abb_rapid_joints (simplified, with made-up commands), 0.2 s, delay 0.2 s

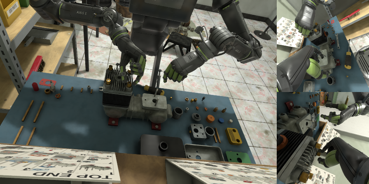R joints 39 54 -59 135 16 -49 -22, 459 -109 229, 86 -9 -51, 10 100 -1, 10, tips 15 29 125, 15 65 126, 6 43 74, -10 40 66, -21 39 60. L joints 40 40 -46 124 67 -77 -8, 371 73 182, -1 0 -100, -31 95 0, 39, tips 15 -10 124, 15 -84 125, 7 -43 74, -10 -40 66, -21 -39 60. Torso joints 453. Base. Camera 892 -154 662, -66 13 -74, -1 98 18
T_ROB_R: MoveAbsJ [38.7,53.5,-58.7,135.0,16.5,-48.6,-22.0], v10, fine, tool0;
T_ROB_R: g_MoveTo 9.9;
T_ROB_R: Set_thumb [15.4,29.1,124.5];
T_ROB_R: Set_index [15.1,64.5,125.9];
T_ROB_R: Set_middle [6.5,43.4,74.0];
T_ROB_R: Set_ring [-10.1,40.2,66.0];
T_ROB_R: Set_little [-21.4,39.3,59.7];
T_ROB_L: MoveAbsJ [40.5,40.1,-46.4,124.0,67.2,-77.1,-7.8], v10, fine, tool0;
T_ROB_L: g_MoveTo 39.2;
T_ROB_L: Set_thumb [14.8,-9.6,124.1];
T_ROB_L: Set_index [15.1,-84.3,125.2];
T_ROB_L: Set_middle [6.6,-43.4,74.4];
T_ROB_L: Set_ring [-9.8,-40.1,66.1];
T_ROB_L: Set_little [-21.2,-39.3,59.8];
Set_torso [453.2];
Set_base [0.0,0.0,0.0];

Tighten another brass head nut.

T_ROB_R: MoveAbsJ [53.4,66.9,-71.0,130.8,48.7,-24.0,-46.6], v300, fine, tool0;
T_ROB_R: g_MoveTo 10.1;
T_ROB_R: Set_thumb [15.3,29.0,124.5];
T_ROB_R: Set_index [15.4,63.8,125.3];
T_ROB_R: Set_middle [6.4,43.2,74.0];
T_ROB_R: Set_ring [-10.1,40.2,65.8];
T_ROB_R: Set_little [-21.2,39.3,59.8];
T_ROB_L: MoveAbsJ [40.4,40.1,-46.4,123.9,67.2,-77.0,-7.9], v10, fine, tool0;
T_ROB_L: Set_thumb [14.8,-8.8,124.8];
T_ROB_L: Set_index [15.2,-84.5,125.2];
T_ROB_L: Set_middle [6.6,-43.3,73.6];
T_ROB_L: Set_ring [-9.9,-40.1,65.2];
T_ROB_L: Set_little [-21.1,-39.3,59.8];
Set_base [-0.1,0.0,0.0];
